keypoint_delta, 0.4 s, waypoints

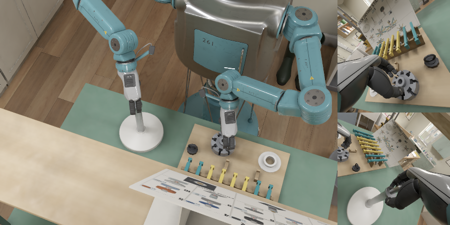R -137 1196 736, 0 100 1, 10 1 -100, 28, tips 14 25 124, 21 69 125, 4 67 124. L 164 1331 675, 0 100 0, -13 0 99, 41, tips 15 -18 124, 21 -75 125, 5 -75 125. Base. Camera 1400, -2 86 51, 100 2 0

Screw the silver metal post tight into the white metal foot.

R499500499514500483487500514t504518495i499489497m500496499 L500500500499500504501500495t500500500i500499500m500501500
